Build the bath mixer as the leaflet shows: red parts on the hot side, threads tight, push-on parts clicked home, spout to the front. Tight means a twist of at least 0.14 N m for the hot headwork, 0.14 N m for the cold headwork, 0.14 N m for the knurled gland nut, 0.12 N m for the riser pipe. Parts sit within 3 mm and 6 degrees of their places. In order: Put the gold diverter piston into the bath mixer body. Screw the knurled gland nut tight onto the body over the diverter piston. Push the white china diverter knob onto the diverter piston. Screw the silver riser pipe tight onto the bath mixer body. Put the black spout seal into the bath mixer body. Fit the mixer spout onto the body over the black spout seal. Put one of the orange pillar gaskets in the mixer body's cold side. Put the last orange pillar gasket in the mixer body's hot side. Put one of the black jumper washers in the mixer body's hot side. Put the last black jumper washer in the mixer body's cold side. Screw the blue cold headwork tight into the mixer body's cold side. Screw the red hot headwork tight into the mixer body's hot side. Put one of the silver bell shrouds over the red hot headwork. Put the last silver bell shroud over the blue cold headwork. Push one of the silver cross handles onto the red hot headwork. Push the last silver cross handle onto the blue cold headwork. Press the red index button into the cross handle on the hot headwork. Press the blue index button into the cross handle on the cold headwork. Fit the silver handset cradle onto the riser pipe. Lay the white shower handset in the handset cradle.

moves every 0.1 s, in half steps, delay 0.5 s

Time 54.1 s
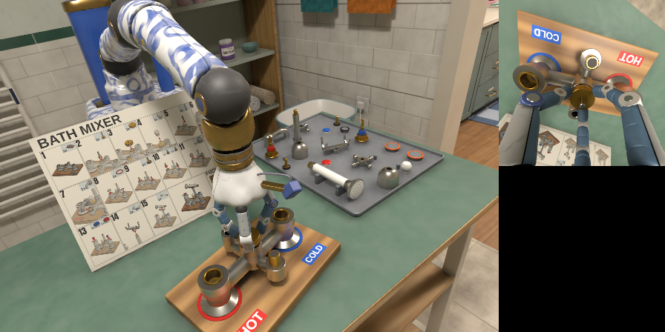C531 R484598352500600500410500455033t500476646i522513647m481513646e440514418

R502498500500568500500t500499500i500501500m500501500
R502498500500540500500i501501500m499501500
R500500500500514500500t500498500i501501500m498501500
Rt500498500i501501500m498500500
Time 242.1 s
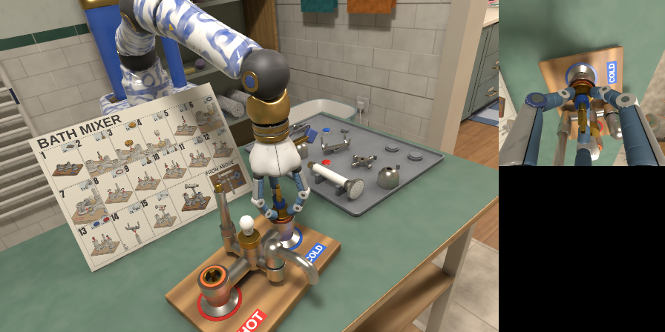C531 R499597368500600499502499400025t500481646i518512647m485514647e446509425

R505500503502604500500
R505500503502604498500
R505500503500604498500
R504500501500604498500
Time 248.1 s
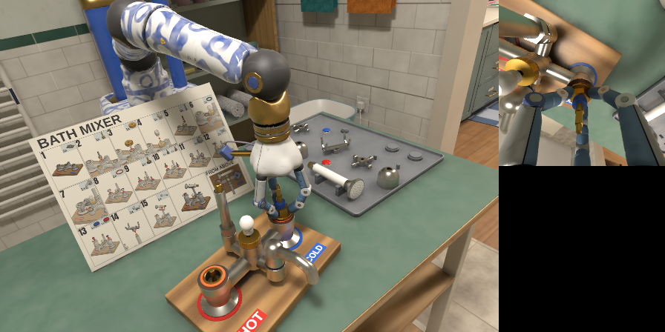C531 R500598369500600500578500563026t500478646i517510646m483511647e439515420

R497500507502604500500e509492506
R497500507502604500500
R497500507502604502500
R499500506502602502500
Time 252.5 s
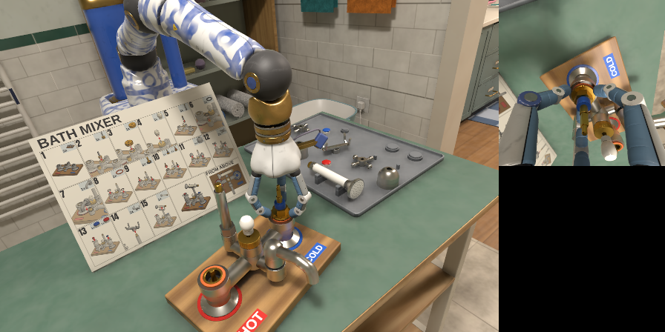C531 R500598369499600500492500400040t500472647i524514646m475514647e447510425

R500500500500396500500
R500500500500398502500
R500500500500396502500e488516490
R500500500500396500500
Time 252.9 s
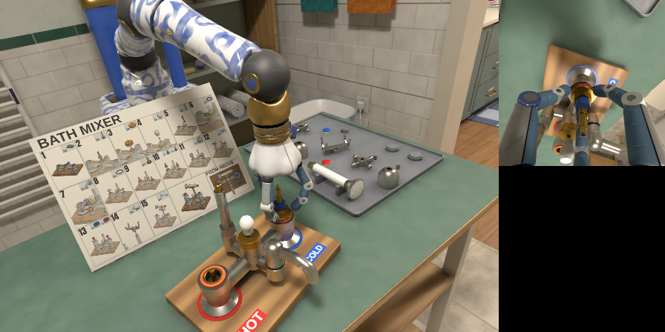C531 R500598369500600500565500424040t500472647i524514646m475514647e444511423

R500498500500398500500
R498500502498396500500
R500500500498396500500
R500500500500396500500
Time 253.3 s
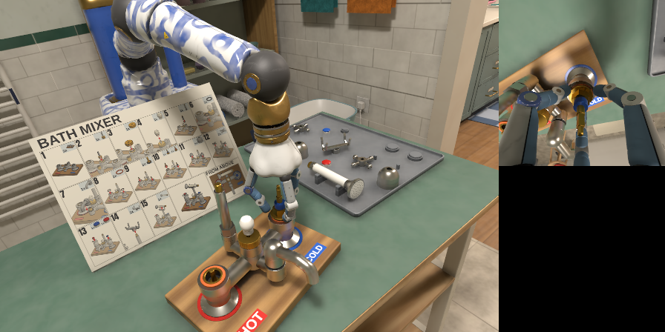C531 R500598369500600500600500491040t500472647i524514646m475514647e442513422

R500500500500398500500t500502500i499499500m502499500e490514492
R498500500498414500500t500505500i497498500m505498500
R500500500498436500500t500505500
R500498500500464500500t500505500i497498500m505498500
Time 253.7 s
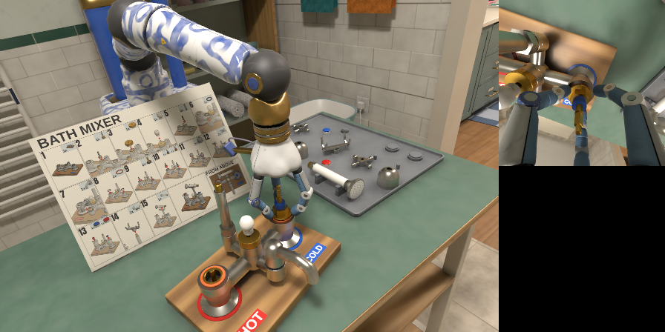C531 R500598369500600500577500564040t500472647i524515646m475514647e439515420

R500500500500488500500t500505500i497498500m505497500
Rt500501500i497498500
R500500502i497498501m505497500
R500500502500504500500i496498500m501499499
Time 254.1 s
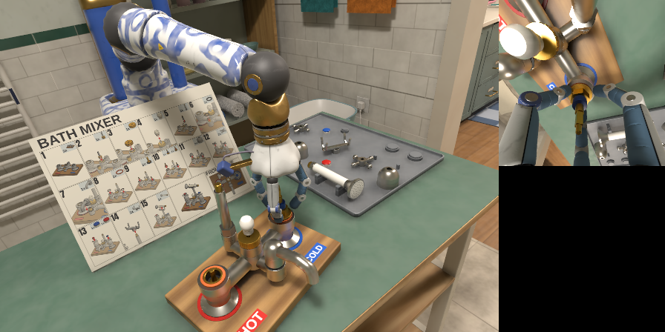C531 R499598369500600500515500599037t500474647i523514646m477513647e437517418

R500500500500522500500i496498500
R500502500502548500500i495497500
R500500500502574500500t500509496i491495495m511494495e505498503
R500502500500596500500t500516493i481489489m521488489
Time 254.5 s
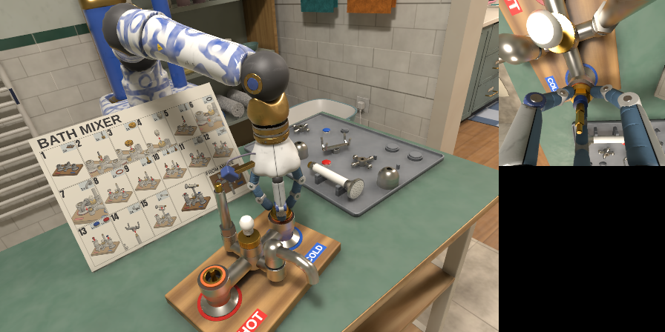C531 R500598369500600500498500600028t500478647i520512646m482511647e437518418

R500502500500604500500t500524488i473485481m530483481
R498500500500606500500t500524487i471484479m530482479
R498500500502608500500
R496500503502606500500e507494503
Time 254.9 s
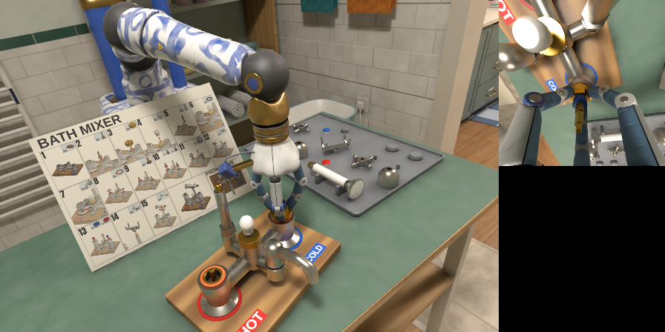C531 R500598369500600500516500599027t500477647i518510647m482510647e437517418

R496500503502606502500
R496500503502606502500
R497500505500606502500
R497500507502608502500
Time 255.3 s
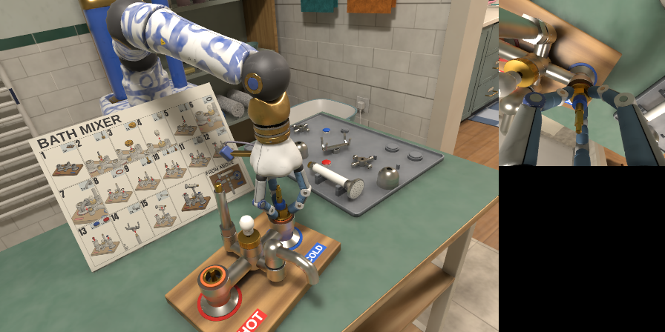C531 R500598369501600499579500561025t500478646i518509647m483511647e439515420

R497500507502606502500
R497500507502608500500
R499500506502606500500e509496506
R500500508504608499500
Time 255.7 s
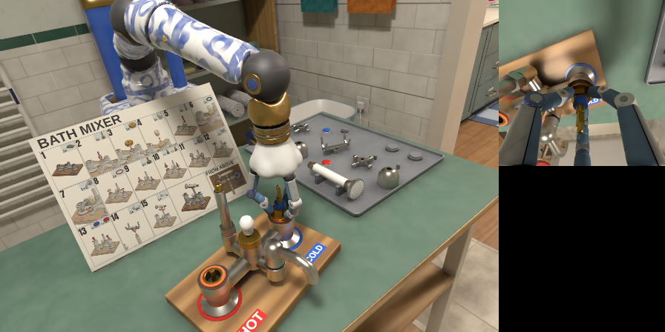C531 R500598369501600500599499486025t500479646i518509647m483512647e441513421

R502500508504606499500
R502500508502606502500
R504500507502608500500
R503500505504606499500
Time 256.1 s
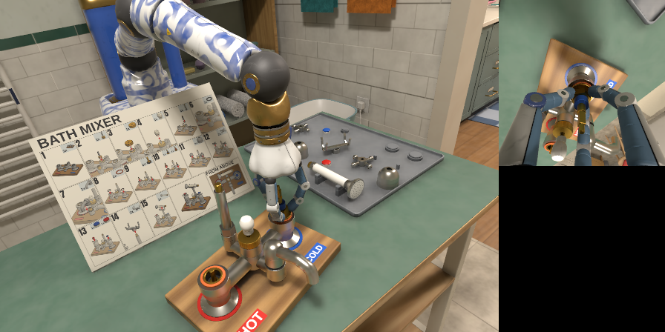C531 R500598368501600499559499419025t500480646i519509647m485514647e444510423

R503500505504608499500
R503500505502604500500
R503500505502588498500e507496505
R503500504502568498500
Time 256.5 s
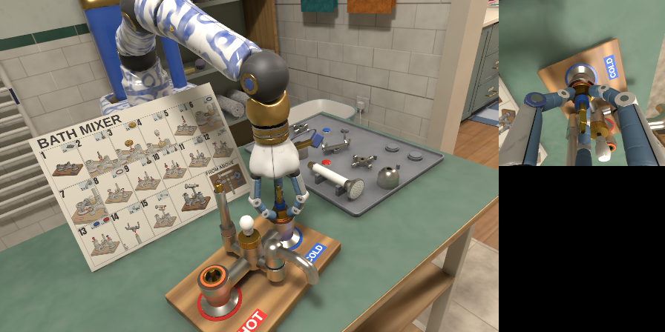C531 R499598368500600499482499402025t500481645i520509647m486515647e447509425

R505500503502540498500
hold
hold
Rt500520489i465486479m523478481
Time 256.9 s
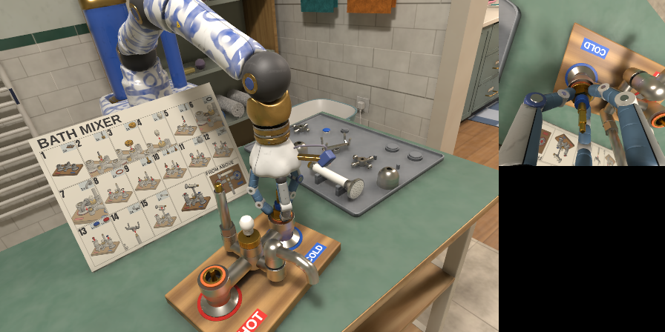C531 R499598369499600499418499443025t500481645i521508647m487515647e451508428

Rt500515493i472489485m517481486
Rt500502498i487498494m503490495
Rt500491501i500505499m489498500
Rt500489501i502507499m485500501
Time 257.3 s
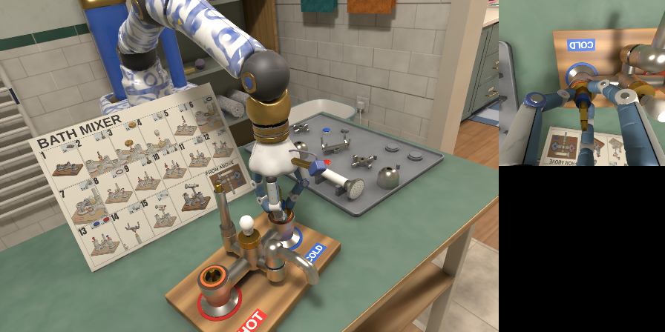C531 R499598370499600499404499473027t500481645i525504647m492519645e451507429

Rt500489502i503508500m483500502
Rt500495501i501509500m487497501
Rt500499501i499505501m494497501
R498498500t500501500m499497500
R497482505
R492464512t500501500
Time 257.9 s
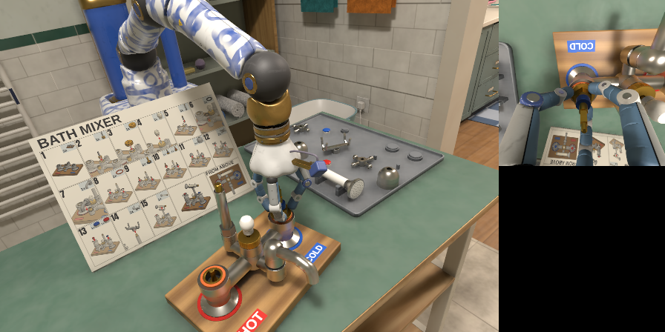C531 R500598369500600500404500473033t500475646i524507646m485517645e451508429

R474460534m501500500
R457464558
R446472575
R441482580
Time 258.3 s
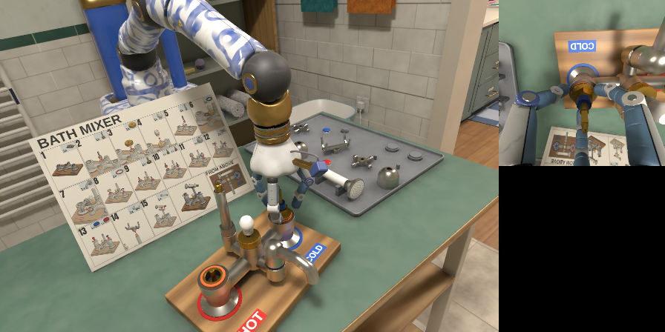C531 R500598369500600500404500473044t500470647i525515647m473515647e451508429

R443490577e458434542
R446496573
R460508553
R476516534
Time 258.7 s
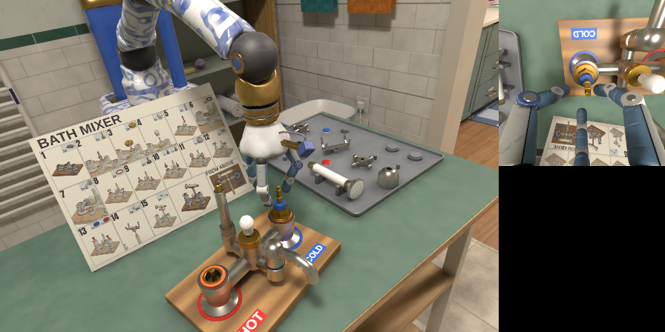C531 R495591376500600499404500473043t500471647i525515647m474515647e447495434

R489514515
hold
hold
hold
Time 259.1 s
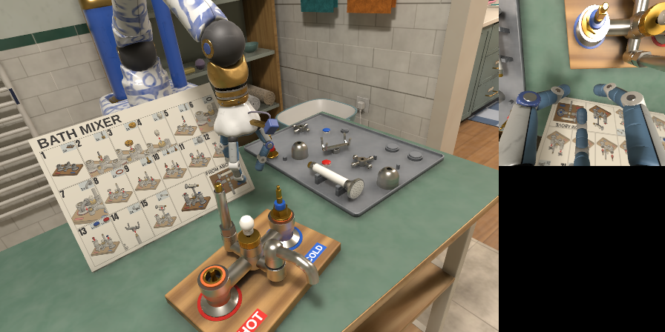C531 R483588393501600499404500473042t500471647i525515647m475515647e438479444

B500498500
B500490500
R500500500 B500477499
B500466499
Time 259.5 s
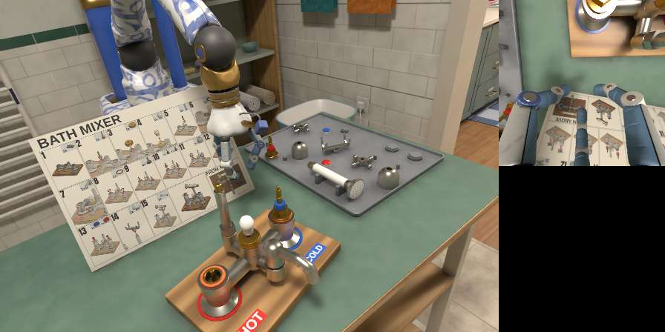C531 R479591398500600500404500473042t500471647i525515647m475515647e437477445

B500457499
B500452499
B500452499
B500453499
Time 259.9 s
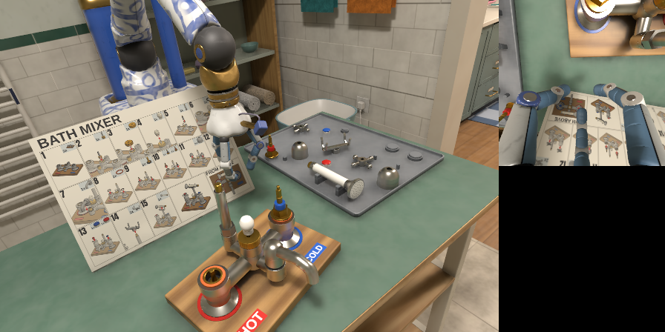C531 R478591397500600500404500473042t500471647i525515647m475515647e435478444

B500459499
B500468499
B500481500
B500492500
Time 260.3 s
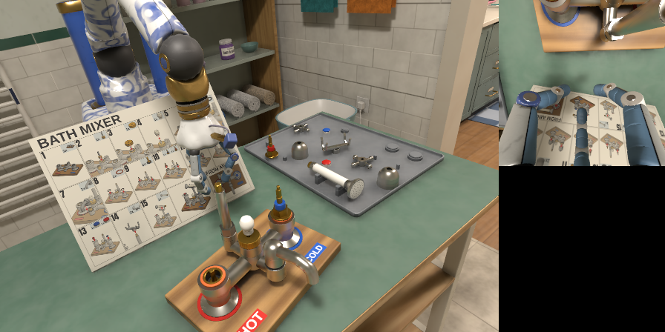C531 R463591386500600500404500474042t500471647i525515647m475515647e421478434

hold
hold
hold
R519502521500494500500t500502499i498499499m501499499
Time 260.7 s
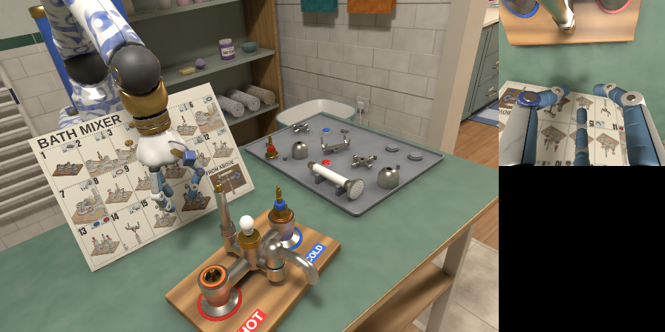C531 R448591376500600500403500474042t500471647i525515647m475515647e406478424

R540502543500486500500t500501500i499499500m501499500
R559504565500478500500
R572506579500472500500
R580506588500470500500
